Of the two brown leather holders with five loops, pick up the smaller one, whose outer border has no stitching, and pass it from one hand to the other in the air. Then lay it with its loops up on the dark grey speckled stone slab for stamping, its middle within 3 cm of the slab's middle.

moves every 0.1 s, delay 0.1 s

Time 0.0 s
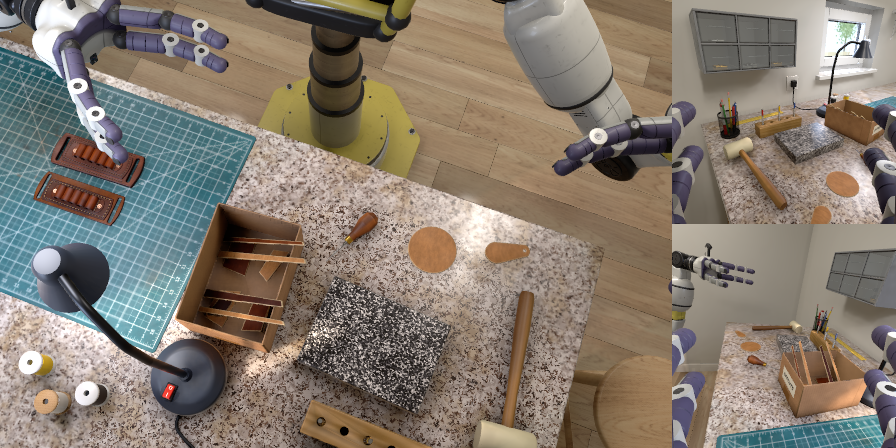C571 R432707377581507441443483420202t529383735i529616735m471616735r471384735e299779485 L604702324421507440439500580202t529617735i529383734m471383734r471617734e662810405

hold
Re495492505
Re489480512
Re485473517
Re486471517
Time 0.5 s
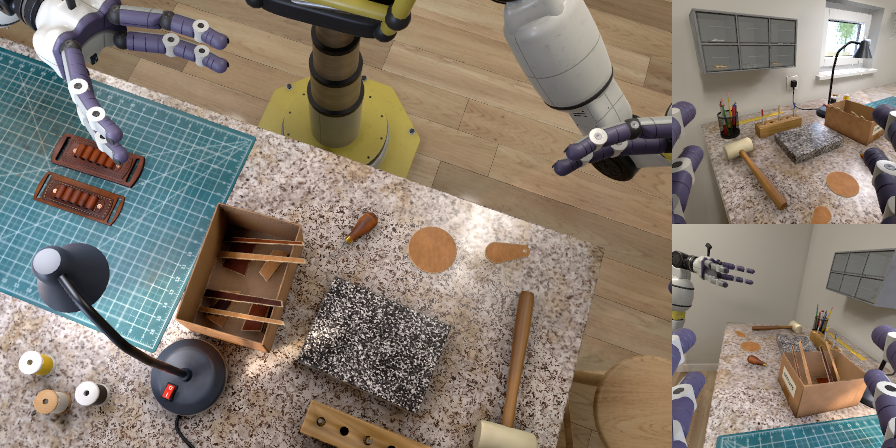C571 R432707376581507441443483420202t529383735i529616735m471616735r471384735e295772489 L604701324421507440439500580202t529617735i529383734m471383734r471617734e662810405

Re487472517
Re488471517
Re490473515
Re491473514
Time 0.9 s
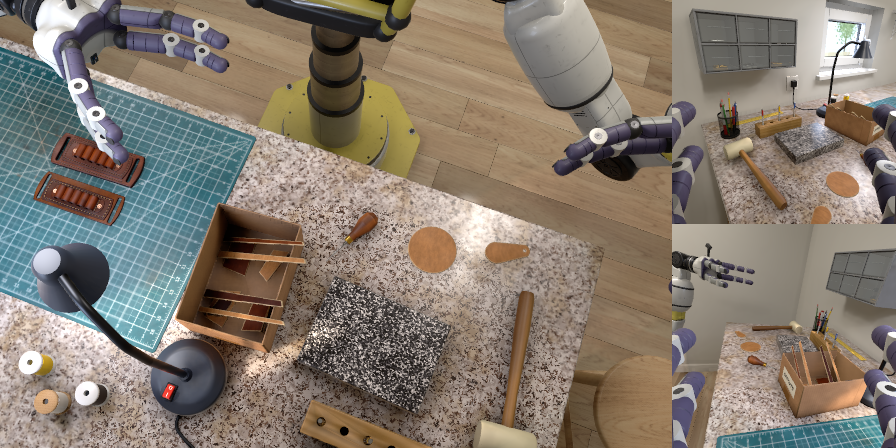C571 R432707376581507441443483420202t529383735i529616735m471616735r471384735e290761496 L604701324421507440439500580202t529617735i529383734m471383734r471617734e662810405

Re492475512
Re494476510
Re494478511
Re496481508
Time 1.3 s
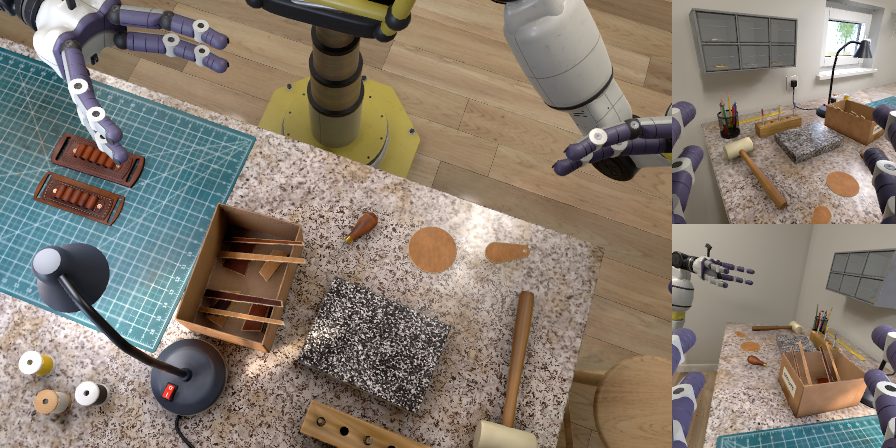C571 R432707376580507441443483420202t529383735i529616735m471616735r471384735e287750500 L604702324421507440439500580202t529617735i529383734m471383734r471617734e662809405

hold
hold
hold
R496500499t500502500i500498500m500498500r500502500 L497500500498500498500t500498500i500503500m500503500r500497500
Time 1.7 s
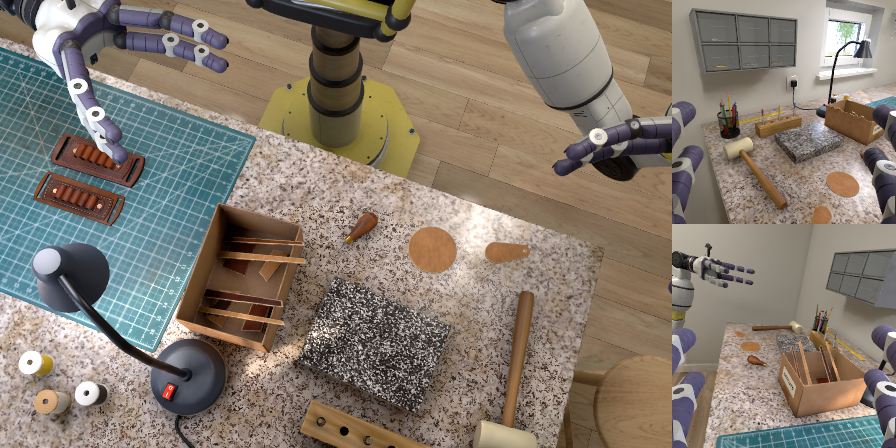C571 R432707377581507441443483420202t529383735i529616735m471616735r471384735e287748501 L604702324421507440439500580202t529617735i529383734m471383734r471617734e662810405

R491500497501499501500t500512500i500488500m500488500r500512500 L494501498496500495500t500488500i500512500m500512500r500488500
R484500496502499502500 L491501497493501491500t500488500i500512500m500512500r500488500
R479501494503499503500t500510500i500489500m500489500r500511500 L489502496491501489500t500490500i500511500m500511500r500489500
R476501493504498504500t500506499i500490499m500490499r500510499e499497503 L488502497489501487500t500494500i500511500m500511500r500489500
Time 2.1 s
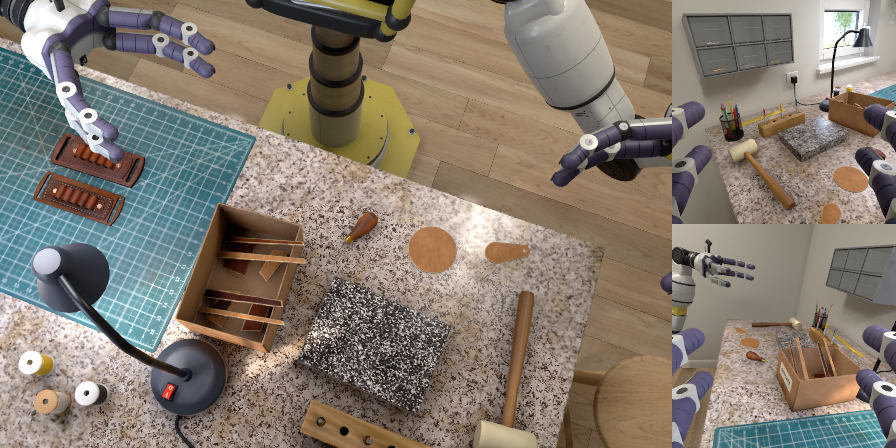C571 R426707375581510442444484419182t529396735i529604735m471604735r471396735e287749503 L601702323421510440441515579182t529604735i529396735m471396735r471604735e664808404

R475502493504498505500t500505500i500489500m500489500r500511500 L487502497489502487500t500495500i500511500m500511500r500489500
R475501493504498505500t500505500i500489500m500489500r500511500 L488502497489502487500t500494500i500511500m500511500r500489500
R475501493504498505500t500507500i500488500m500488500r500512500 L489502497489502486500t500493500i500511500m500511500r500489500
R475502492505498505500t500508500i500489500m500489500r500511500 L489502496489503486500t500492500i500511500m500511500r500489500
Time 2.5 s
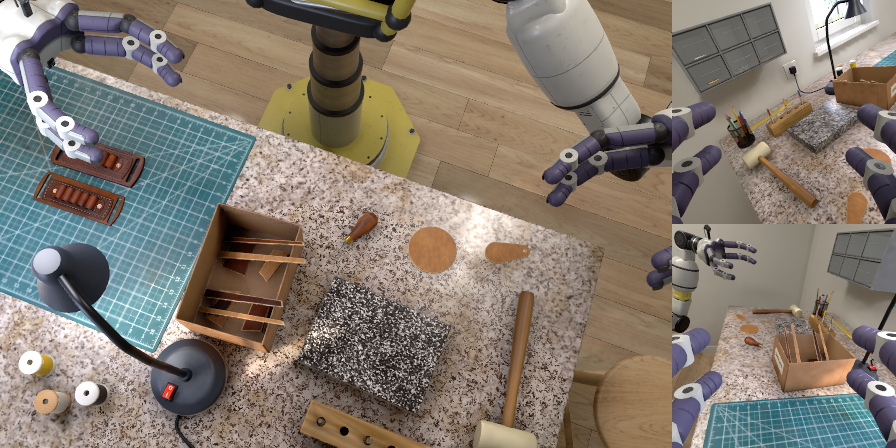C571 R415708372582519446448485416161t529403735i529590735m471590735r471410735e287748503 L595703322422516439449541576160t529596735i529410735m471410735r471590735e666804402

R475502492505498505500t500509500i500489500m500489500r500511500 L489502497489503487500t500492500i500511500m500511500r500489500
R476502492505498506500t500509500i500488500m500488500r500512500 L490502497489503487500t500492500i500511500m500511500r500489500
R475503492505498506500t500509500i500488500m500488500r500512500 L490501498489503487500t500491500i500512500m500512500r500489500
R475504492505498506500t500509500i500488500m500488500r500512500 L491501498490504487500t500491500i500512500m500512500r500488500
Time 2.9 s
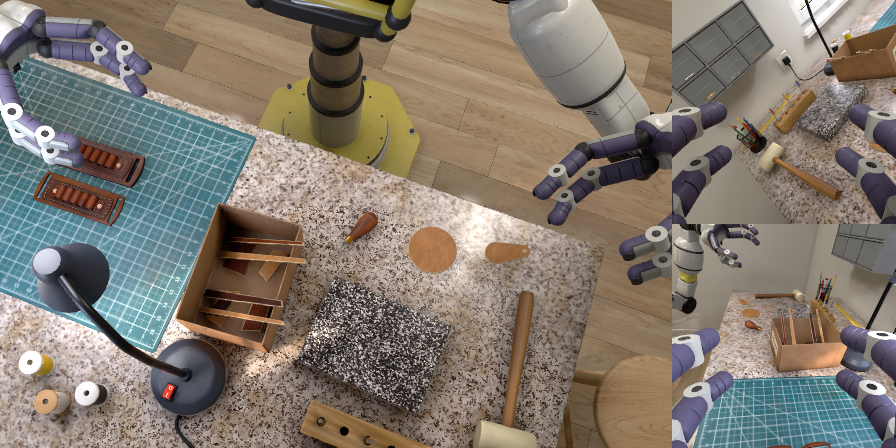C571 R404710369582529451453487413135t529415735i529575735m471575735r471425735e287747499 L591705320423522440464562569136t529585735i529424735m471424735r471576735e669799401

R476504492506498507500t500509500i500488500m500488500r500512500 L491501498490504487500t500491500i500512500m500512500r500488500e505489494
R476505491506498507500t500510500i500488500m500488500r500512500 L490501497489504487500t500490500i500512500m500512500r500488500
R476506491506498507500t500510500i500488500m500488500r500512500 L490501497489504487500t500490500i500512500m500512500r500488500
R477507491506498507500t500510500i500488500m500488500r500512500 L491500499490505487500t500490500i500512500m500512500r500488500
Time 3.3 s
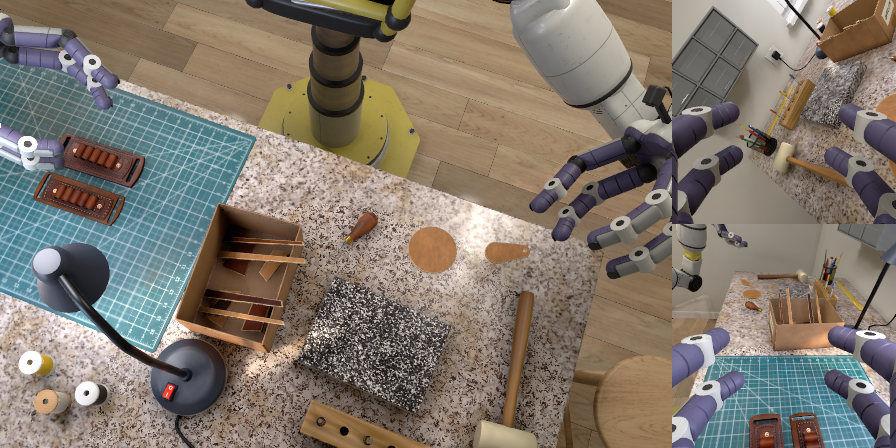C571 R394712366581539457458490410108t529427735i529561735m471561735r471439735e288745492 L587705319425528441482578560109t529573735i529439735m471439735r471562735e672794399

R477508491505499507500t500511500i500488500m500488500r500512500 L491501499490505487500t500489500i500511500m500511500r500489500
R478509491505499507500t500512500i500488500m500488500r500512500 L491502498489505487500t500489500i500505500m500505500r500495500
R477511491506498507500t500512500i500488500m500488500r500512500e502490486 L491501498489505487500t500488500i500504500m500504500r500496500
R479512490506498507500t500512500i500488500m500488500r500512500e503491484 L492500498490506488500t500488500
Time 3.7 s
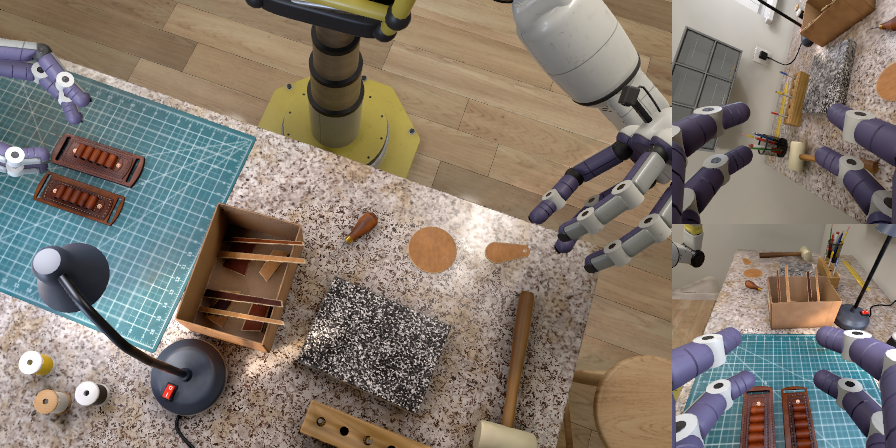C571 R384716363579549464462493408079t529442735i529546735m471546735r471453735e289743486 L583706318427534441504588547086t529559735i529448735m471448735r471553735e675787397

R481513491505499507500t500512500i500487500m500487500r500512500e503495486 L492500498490506488500t500495499i500511498m500511498r500489498
R483517491505499507500t500512500i500487500m500487500r500512500e503496487 L491501498490506487500t500496500i500501500m500501500r500499500
R484519491504499506500t500512500i500494500m500494500r500506500 L491501499490506487500t500498500
R487520491504499506500t500512500i500495500m500495500r500506500 L491500499489507487500
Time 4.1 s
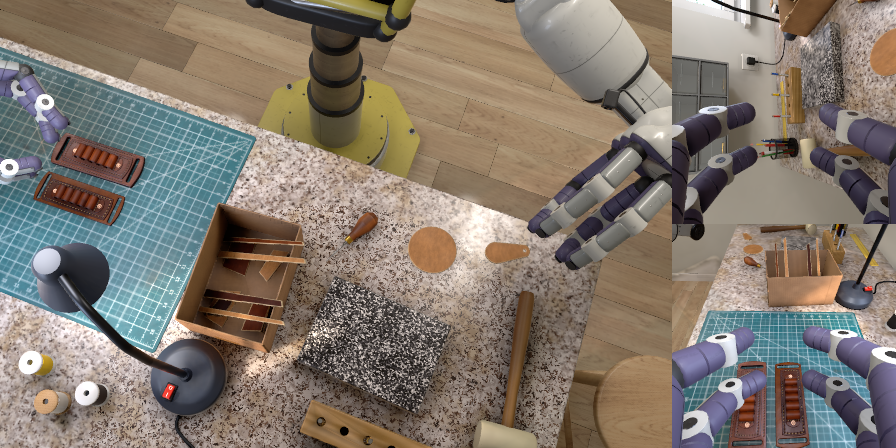C571 R376723360576557469465497406049t529457735i529532735m471532735r471467735e290741480 L579707318429540443526591532074t529551735i529452734m471452734r471549734e678780396

R490523492504499506500t500512500i500497500m500497500 L492501498490507488500
R493524492504499505500t500502499i500494498m500494498r500506498 L492501498490507488500
R497525494503499504500t500510496i500482494m500482494r500518494 L492500499490508488500
R500522495502499504500t500504499i500495499m500495499r500505499 L492500499491507489500
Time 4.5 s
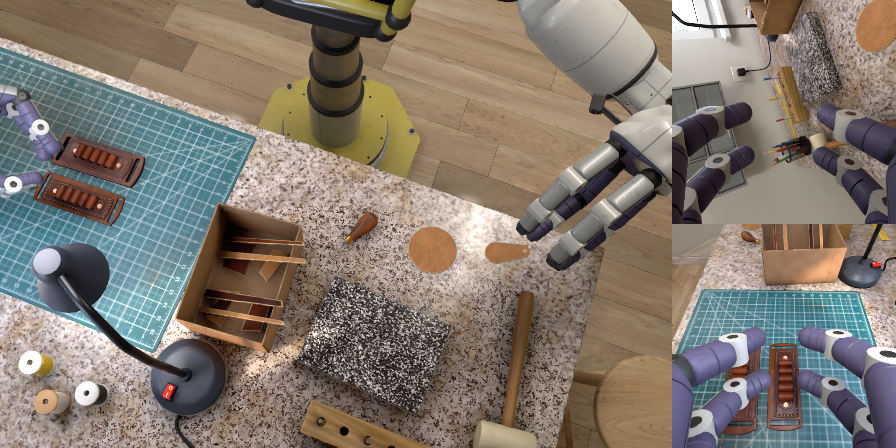C571 R372733357573564475467499405032t529467733i529525733m471525733r471475733e292742476 L575707317430545444546588514075t529551735i529450735m471450735r471550735e681773395

R502518497t500511498i500489497m500489497r500511497 L494500499493505492500
R502513498t500498502i500510503m500510503r500490503 L496501500495504494500
R501509499501501501500t500498502 L497500500497503496500
Rr500490503
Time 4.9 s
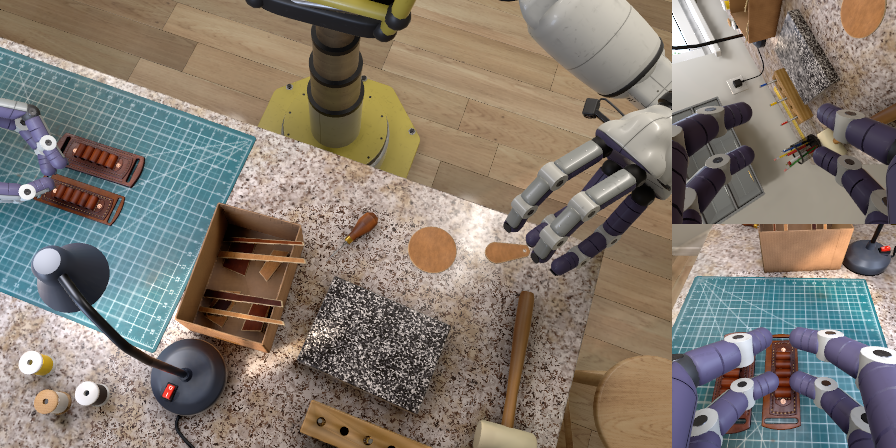C571 R373740356571566476468500405028t529472734i529525733m471525733r471475733e292744476 L573708317432548445556583503075t529551735i529450735m471450735r471550735e683768395

hold
R500500500
hold
R501501500
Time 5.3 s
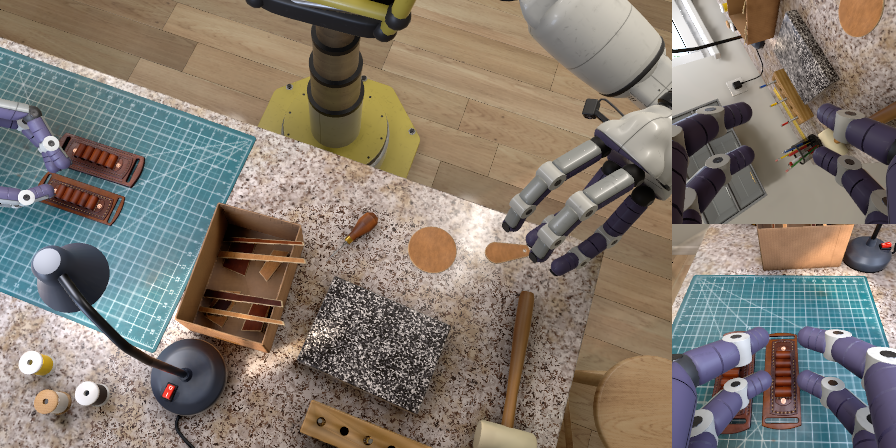C571 R373740356571566476467500405032t529471735i529529734m471529734r471471734e292744476 L573708317432548445556583503075t529551735i529450735m471450735r471550735e683768395

R503503500
R506507500
R508515500
R507521500499500499500e498507509
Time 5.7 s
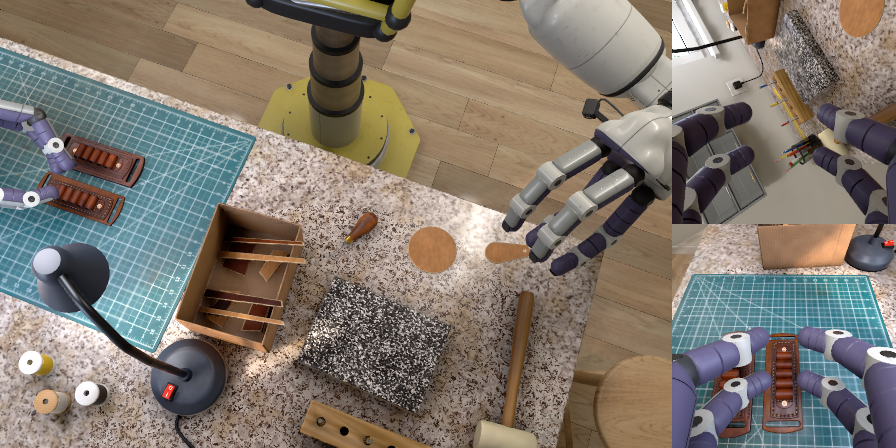C571 R375743356571566476467500405032t529471735i529529734m471529734r471471734e292745476 L573708317432548445556583503075t529551735i529450735m471450735r471550735e683768395

R504522500
R501520501 L500500500
R501515501
R501509500
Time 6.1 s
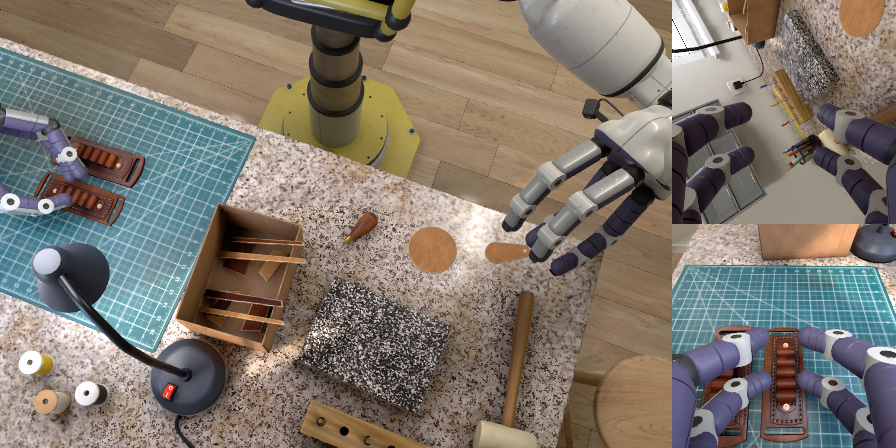C571 R377752356572565475467500405032t529471735i529529734m471529734r471471734e291749480 L573708317432548445556583503075t529551735i529450735m471450735r471550735e683768395

R500504500
R499502500
hold
hold
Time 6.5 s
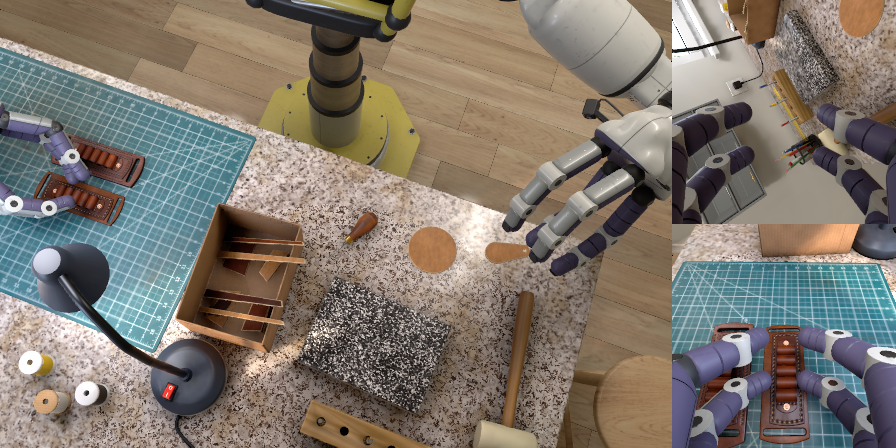C571 R377753356572565475467500405032t529471735i529529734m471529734r471471734e291749480 L573708317432548445556583503075t529551735i529450735m471450735r471550735e683768395

hold
R500502499
R500504499501501501500
R500505499
R500504500
R500505500
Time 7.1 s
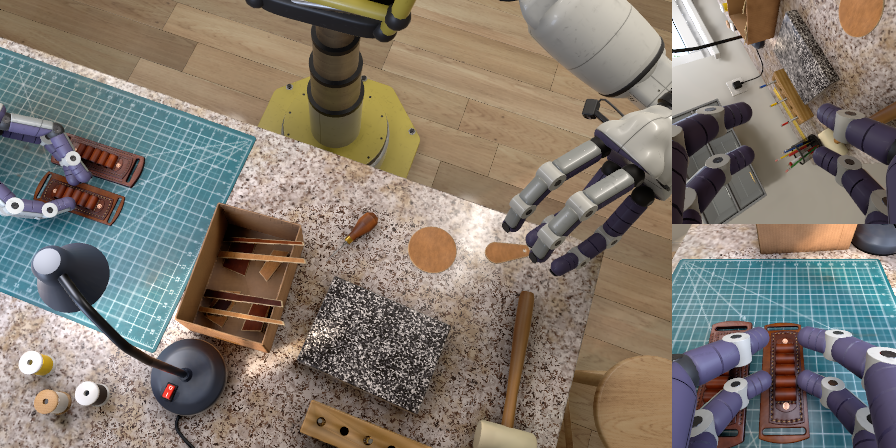C571 R377754355571566475467500406032t529471735i529529734m471529734r471471734e291749480 L573708317432548445556583503075t529551735i529450735m471450735r471550735e683768395

R500500500
Rm500501501
hold
hold
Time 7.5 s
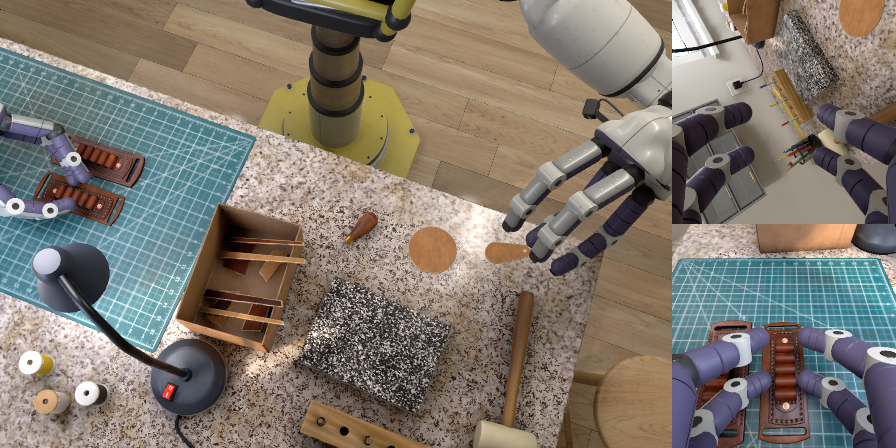C571 R377754356571566475466500406032t529471735i529529734m471529735r471471734e291749480 L573708317432548445556583503075t529551735i529450735m471450735r471550735e683768395

hold
hold
Rt500503500i500499500m500498500r500502500 L498500500498502498500
R500501500t500505500i500491500m500495500r500510500 L495501499496503495500
Rt500505500r500505500 L493501499494505492500
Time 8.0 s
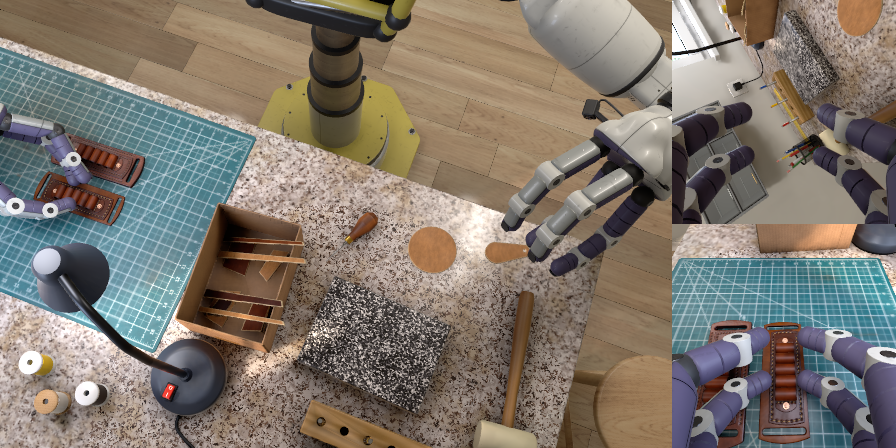C571 R377754355571566475466500406028t529473735i529527734m471528735r471473734e291749480 L572708316432549445559581500075t529551735i529450735m471450735r471550735e683767395

Rt500505500i500496500m500495500r500505500 L492500499493507490500
Rt500505500i500497501m500499500r500499500 L492500499492508489500
Rt500501500i500499500m500496499r500503499 L493500499492508489500
Rt500502498i500494498m500492497r500508497 L493500499492508490500
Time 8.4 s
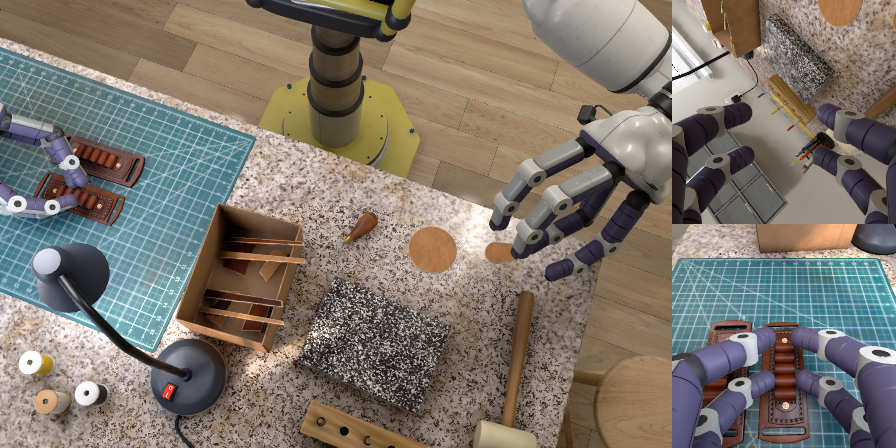C571 R376754355571566475467500406016t529479735i529521735m471527735r471476735e291749480 L569708316435554447570569484075t529551735i529450735m471450735r471550735e686758394

Rt500504498i500491496m500488496r500512496 L493500499492508490500
Rt500505498m500488496r500512496 L493500499492508490500
Ri500495498 L494499500492508490500
L494500499492509490500
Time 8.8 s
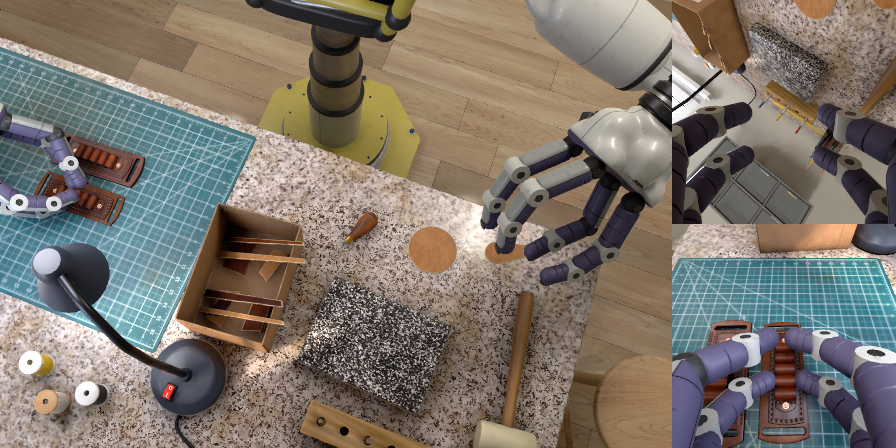C571 R377754356571566475467500406004t529483732i529512731m471526735r471477735e291749480 L566708316437558448577555467075t529551735i529450735m471450735r471550735e686752392

L493501499493509490500
R500499500 L492501499493509490500
R500496500 L492500499493508490500
R500491500 L493500499493508491500
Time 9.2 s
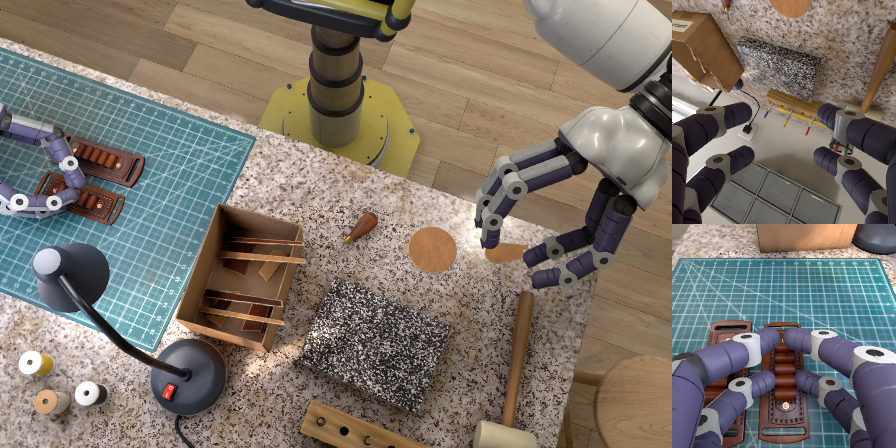C571 R377754356571566475467500406003t529483732i529512731m471526735r471477735e291749480 L563709315440562450579538452075t529551735i529450735m471450735r471550735e683748387

R500487500 L493500499494508492500
R500487500 L494501499496506494500
R500490500 L495501499497503496500
R500493500
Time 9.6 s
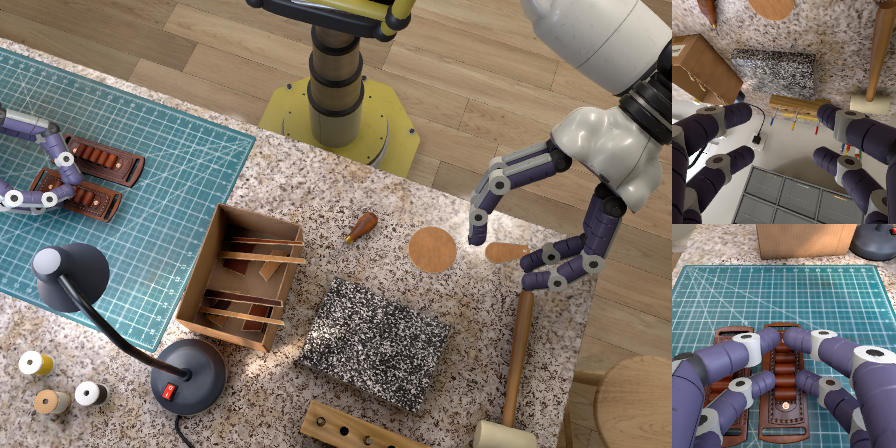C571 R376749356571566475467500406003t529483732i529512731m471526735r471477735e292747478 L561709315441564451577526442075t529551735i529450735m471450735r471550735e679747382

hold
hold
hold
hold
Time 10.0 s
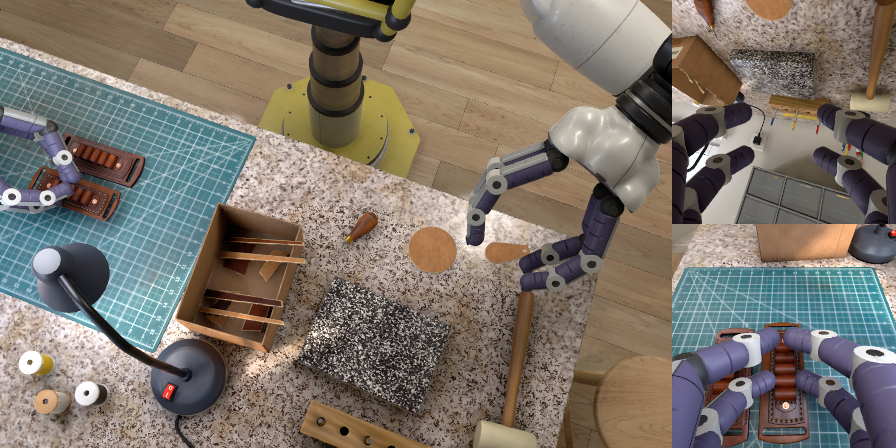C571 R376748356571566475467500406003t529483732i529512731m471526735r471477735e292747478 L561709315442564450577526442075t529551735i529450735m471450735r471550735e679747382

hold
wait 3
R501491500 L497500499499502498500
R502480500 L494501499498504497500
R507467498499500501500 L491502499497505495500
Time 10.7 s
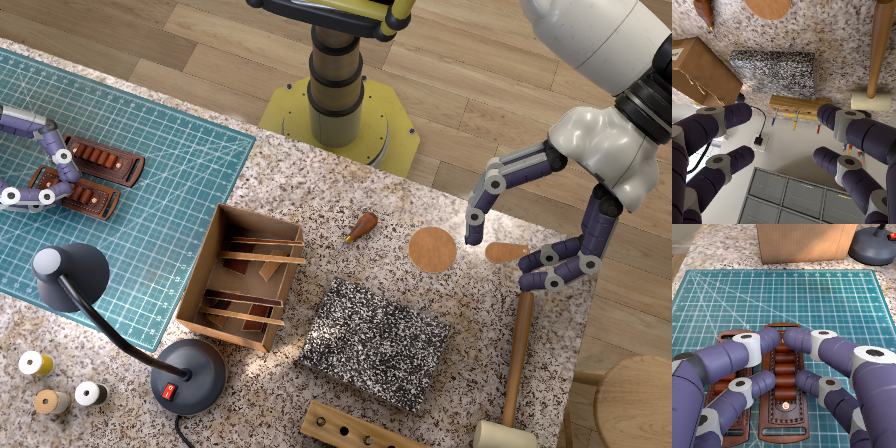C571 R377744356571566475466500406003t529483732i529512731m471526735r471477735e292746477 L559710315442565451576523440075t529551735i529450735m471450735r471550735e678747381

R515459497498499502500 L490502499496506493500
R524456495497499503500e507477474 L489501499495507492500
R532457493496500503500 L488501499495508492500
R539462492496500504500 L489501499495509493500
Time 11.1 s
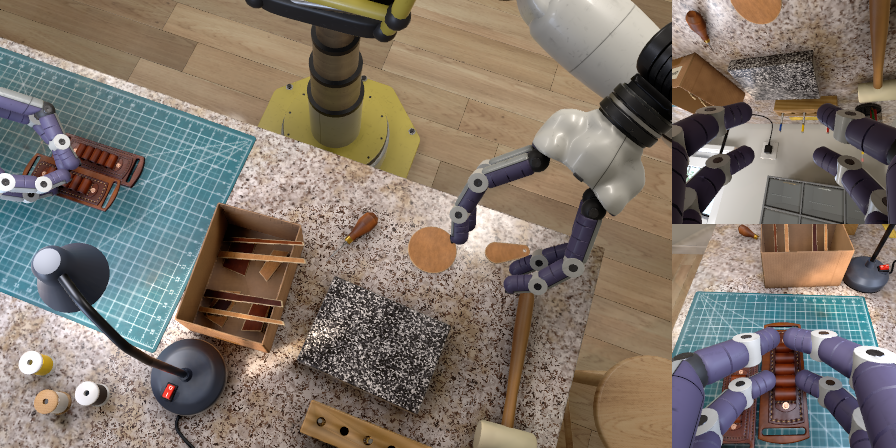C571 R386727353569568473467496406003t529483732i529512731m471526735r471477735e295738467 L555710315444568453572510431075t529551735i529450735m471450735r471550735e672745374

R544466491495500503500 L489501499494509492500
R547471489495499503500 L491502499494509492500
R547476490495499503500 L491500500495508493500
R550478489495499503500e518480469 L490500500495508493500e495490494
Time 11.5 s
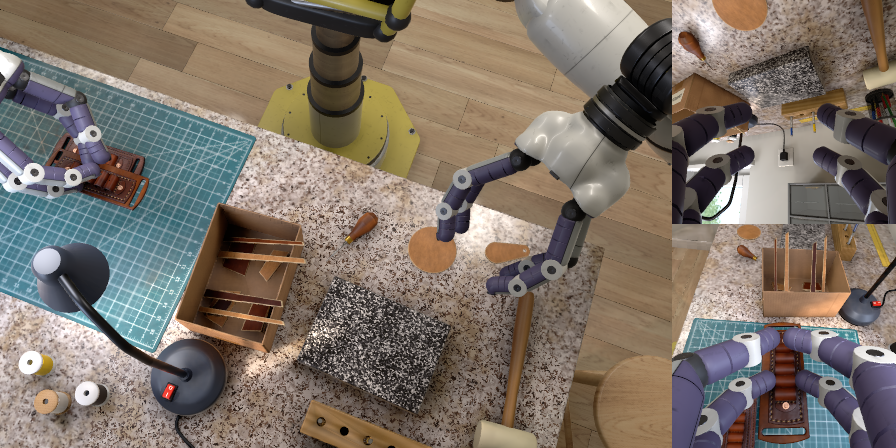C571 R405714349565570470469488406003t529483732i529512731m471526735r471477735e302729452 L551711314446571455562496421075t529551735i529450735m471450735r471550735e667744369

R551482489495500504500 L491501500495508493500e500486498
R551484490494500504500 L492500501495509493500e498488497
R552486489494499503500 L492500500495509493500
R552488488495499503500 L491501499495509493500
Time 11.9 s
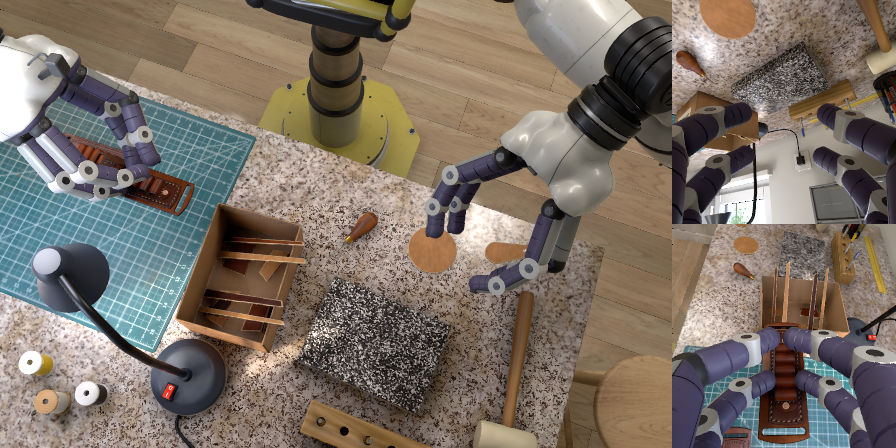C571 R427707344560573466471480406003t529483732i529512731m471526735r471477735e312720438 L547711314449574456550484415075t529551735i529450735m471450735r471550735e665739366

R552489488495499504500 L490500500495509493500e495489495
R554490489494499504500 L491500501496509493500e499484498
R554491489494499504500 L492499501496509493500e498488497
R552493488494499504500 L492500501496509494500e494493495
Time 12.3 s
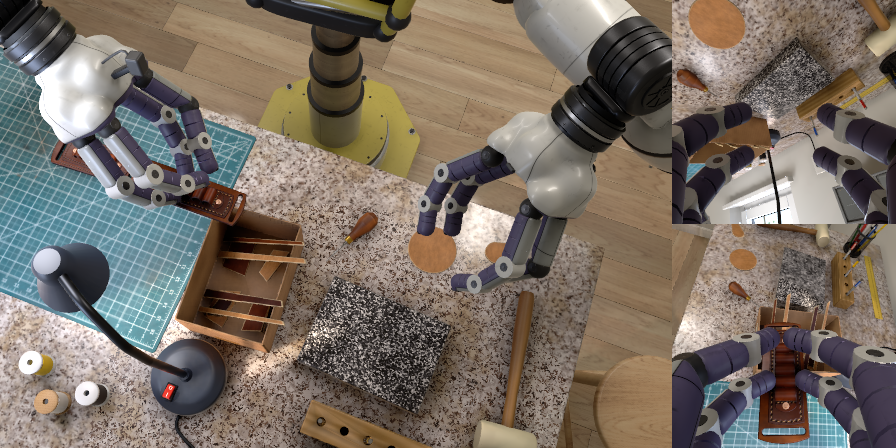C571 R450703339555575462475472407003t529483732i529512731m471526735r471477735e325710424 L543712315452577458535473410075t529551735i529450735m471450735r471550735e662734363

R553494488495499504500 L491501500495510494500e496490497
R553495488495500504500 L491500501495510493500e500487499
R552496488495500504500 L491499501496509493500e496489496
R554497488495499503500 L490499501496509494500e492492494
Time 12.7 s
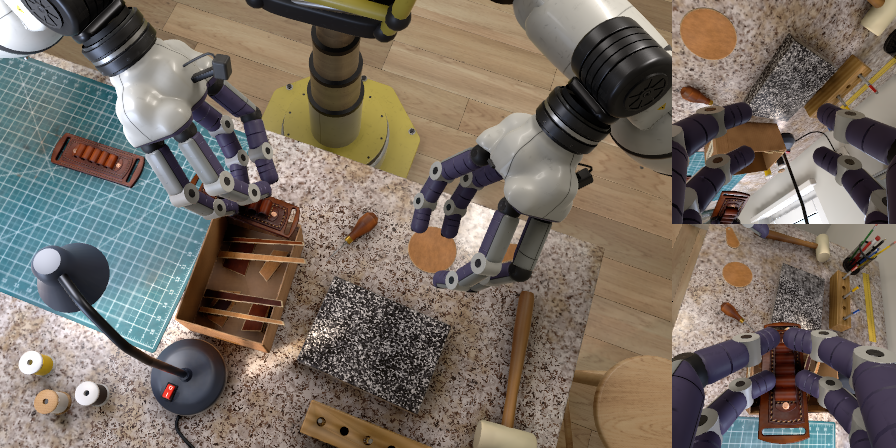C571 R472701334549577459478465409003t529483732i529512731m471526735r471477735e342700413 L539712315455580460518465408075t529551735i529450735m471450735r471550735e659729361

R554498488495499503500 L490501500496510494500e494489496
R554499488495499503500 L490500501496510494500e497485498
R553498488495499503500 L489499502496510494500e495488496
R551499488495500503500e523492492 L488499502496510494500e491491494
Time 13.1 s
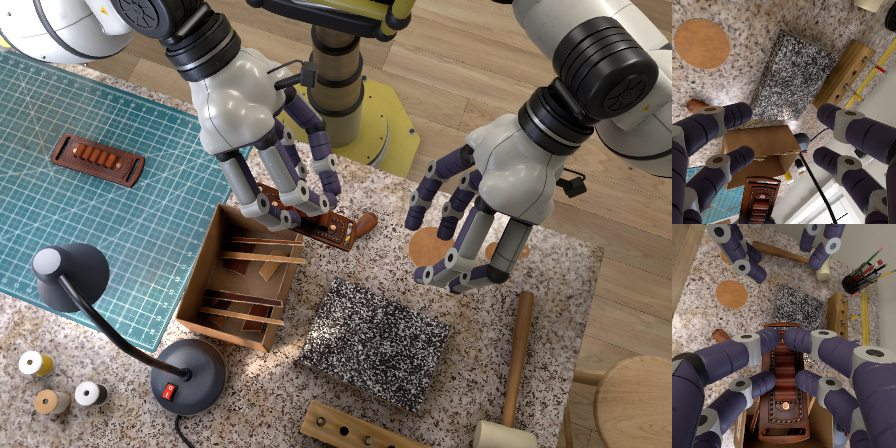C571 R495700329545577456482459410003t529483732i529512731m471526735r471477735e361692405 L535712315457582463500459409075t529551735i529450735m471450735r471550735e656723359

R548501488496500503500e541487488 L488501501496509494500e492490495
R540501490497500502500e537492490 L488500502497508495500e496488497
R534501492497500501500 L489500502498506497500e496490498
R523500494497500500500 L486499502498504499500e494493497
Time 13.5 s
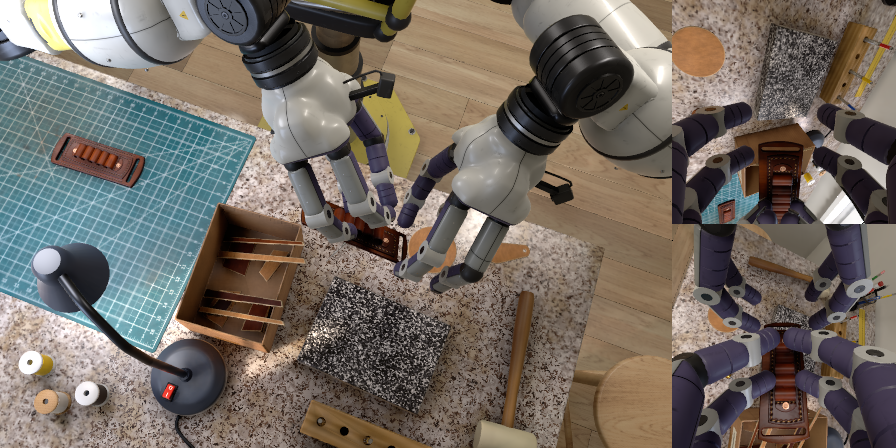C571 R513700325542578454485456412003t529483732i529512731m471526735r471477735e378686400 L530712316460584465485456412075t529551735i529450735m471450735r471550735e652719357

R514500496 L485499503
R506500498 L488500502
R501500499499499499500 L492500501
L497500501
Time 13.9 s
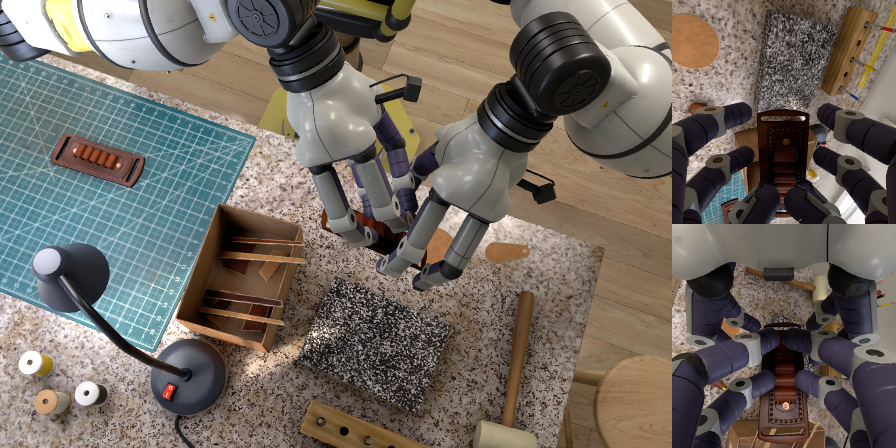C571 R517700324542577453485455412003t529483732i529512731m471526735r471477735e381686400 L525712317460584464484455412075t529551735i529450735m471450735r471550735e649717355

hold
L500500500
R500500500
hold
hold
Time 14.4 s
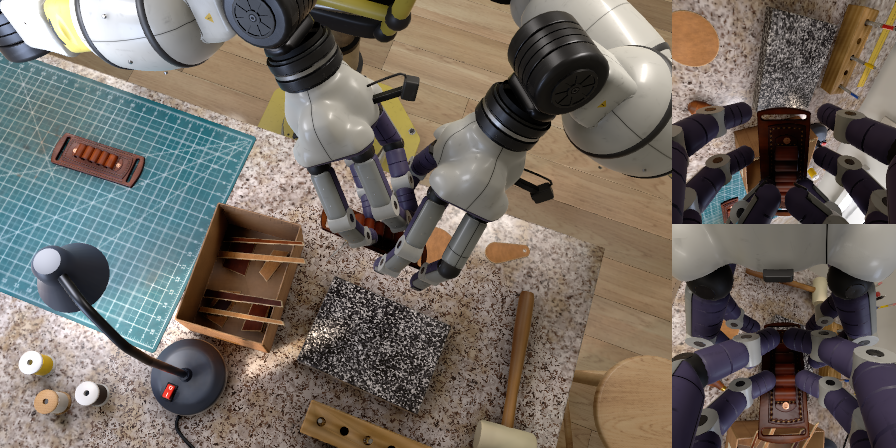C571 R517700324543577453485454412003t529483732i529512731m471526735r471477735e381686400 L525712317459584464484455412075t529551735i529450735m471450735r471550735e649718355

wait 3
L500499501500499499500t500489500i500511500m500511500r500489500
L500499502500498499500t500488500i500512500m500512500r500488500
Lt500489500i500512500m500512500r500488500
Lt500498499i500504499m500504499r500496499
Lt500494498i500510497m500509497r500490497
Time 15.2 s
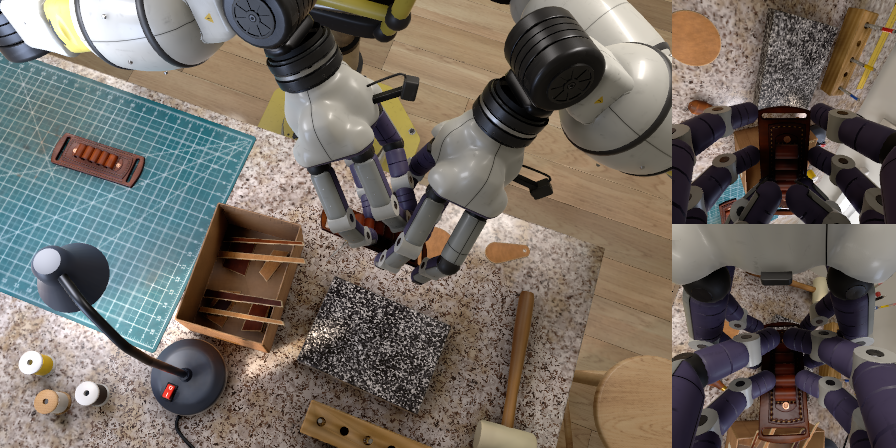C571 R517700324543577453485454412003t529483732i529512731m471526735r471476735e381686400 L525712317461584463486455412058t529542735i529458735m471458735r471542735e648717354

Lt500489496i500516495m500516495r500484495
Lm500515496
Li500514496
Lt500490497
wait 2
Rt500499500i500501500m500489496r500510496
Rt500495501i500507502m500494498r500504498
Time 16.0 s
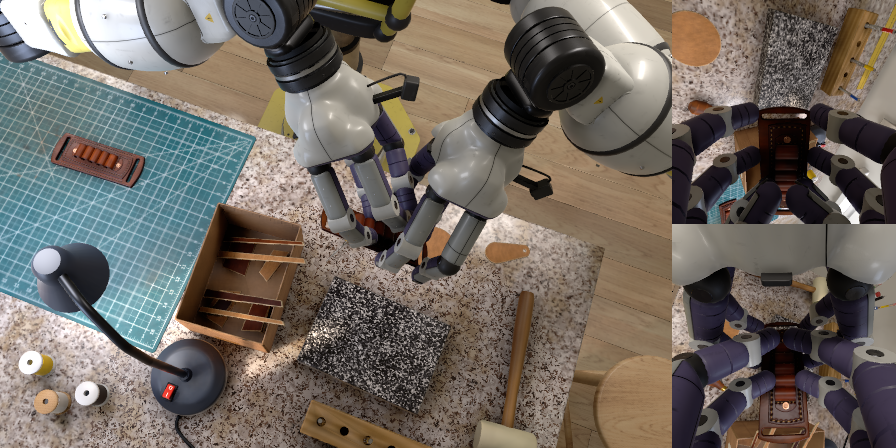C571 R517700324543577453485454412003t529483732i529512731m471526735r471476735e381686400 L525712317461584463485455412057t529541734i529459734m471459734r471542734e648717354

Rt500490502i500514503m500500499r500498499
Rt500490502i500515504m500502500r500496500
Rm500503500r500495500
Ri500506501
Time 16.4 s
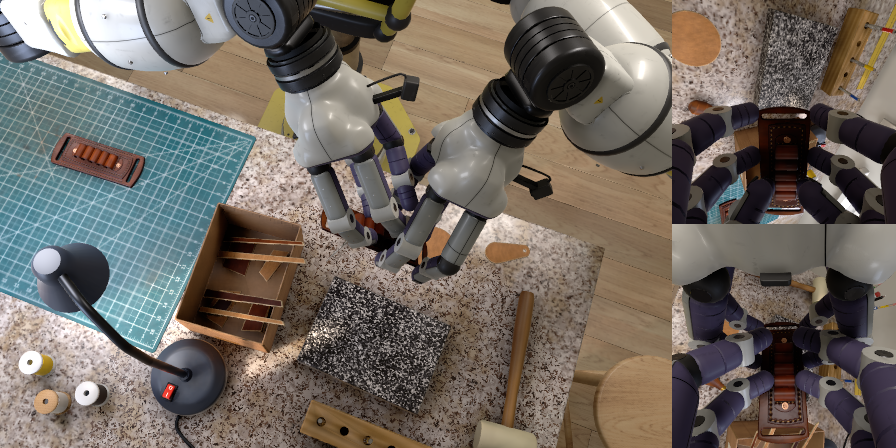C571 R517700324543577453485454412026t529473734i529525734m471527735r471473734e381686400 L525712317461584463485455412057t529541734i529459734m471459734r471542734e648717354

R499498501i500505500r500499500
R497494503i500505500
R493488508
R488482512i500504501
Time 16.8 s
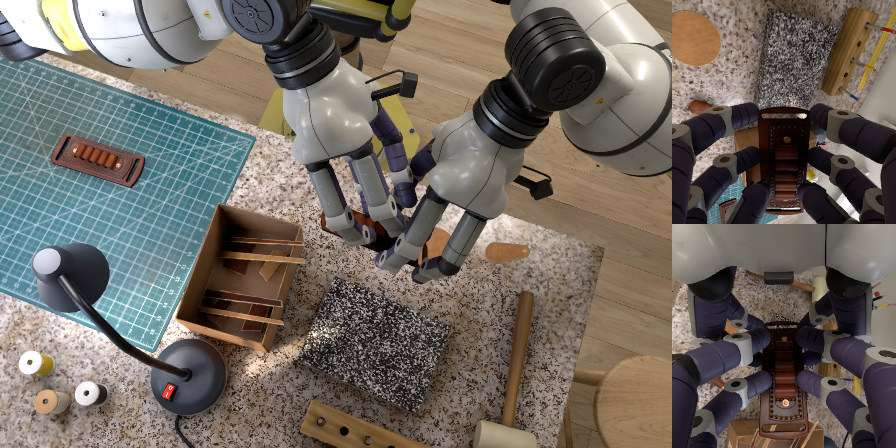C571 R515698325543577452485454412031t529472734i529529734m471528735r471472734e380685400 L525712317461584463485455412057t529541734i529459734m471459734r471542734e648717354

R483478516i500501501 L500500497
R478476520i500499500 L500500491500500499500
R473476524i500498500 L501502481502501496500e495491498
R468477526 L501504472503502493500e490481497
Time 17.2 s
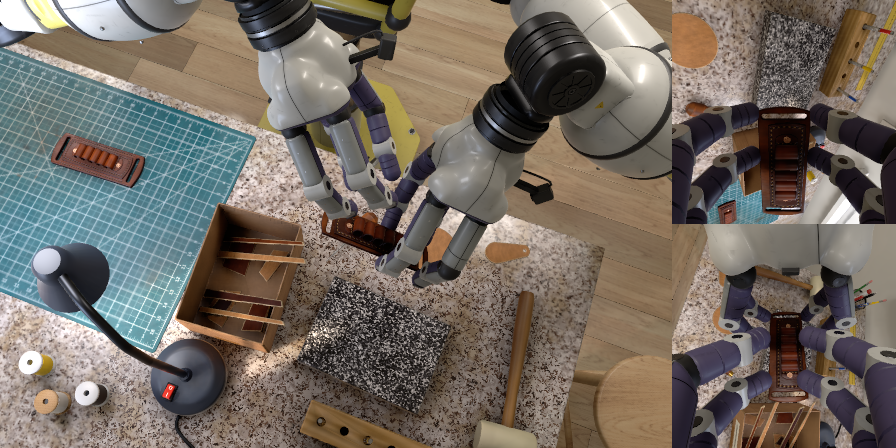C571 R506688334543576452485454413032t529472734i529530735m471529735r471472734e372681404 L525713313462586465484456412057t529541734i529459734m471459734r471542734e647715354

R466481527 L500507467505502490500e485476495
R464484526 L500512464506502487500e478471493
R463489525 L500517464506502485500e476467494
R463492525 L500521466505502485500e476465496
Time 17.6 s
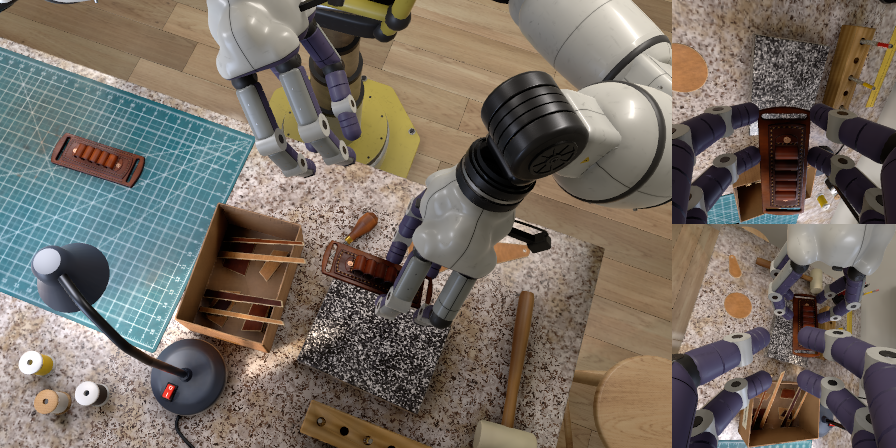C571 R491681345543576451484453413031t529472734i529529735m471529735r471472734e359680411 L526718299477594475473470409057t529541734i529459734m471459734r471542734e639704351

R466495523 L500524471505502485500e476467497
R472498518 L501527475505502485500e474471497
R479499513 L500532478506503486500e473471498
R486500509 L499538481506503486500e471473498
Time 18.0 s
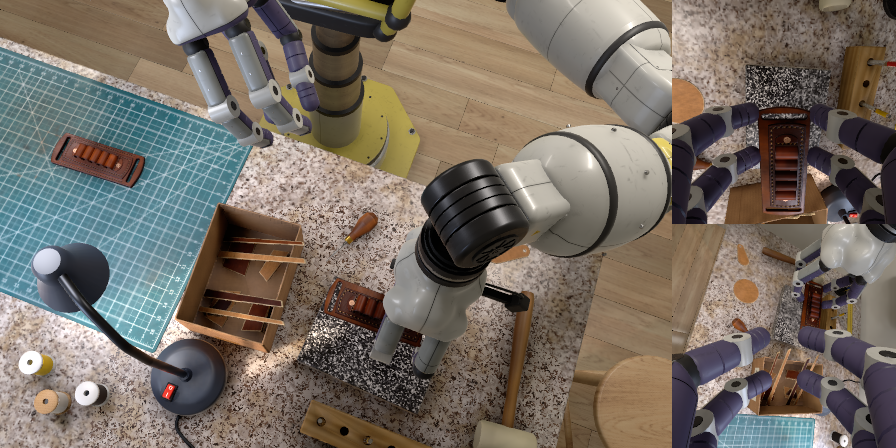C571 R479679353543576451485453413031t529472734i529529735m471529735r471472734e348681416 L527730288497599488463488408057t529541734i529459734m471459734r471542734e626691349

R492500505 L499537485505502488500e474480498
R497501502 L499535490503502491500e480486498
L500529495501501494500e489495498
L500520499e499502499
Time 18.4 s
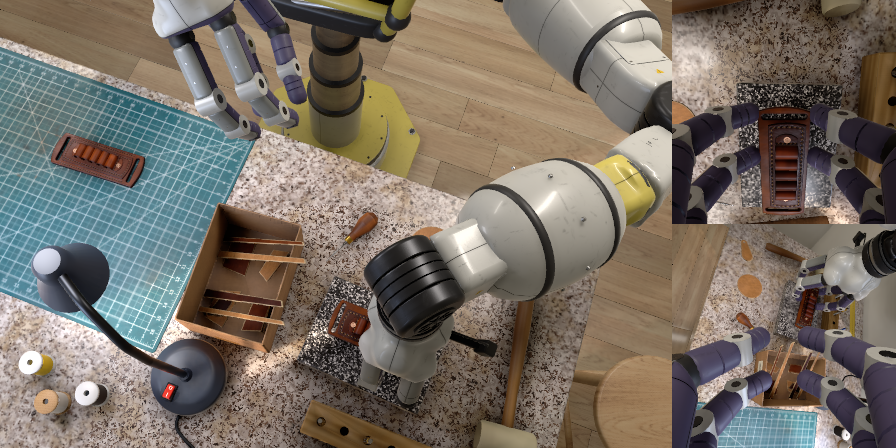C571 R477679354543577452485454412031t529472734i529529735m471529735r471472734e347681417 L528745284512599496460501408057t529541734i529459734m471459734r471542734e617685348

L500512501e504504500
L500505500
hold
hold
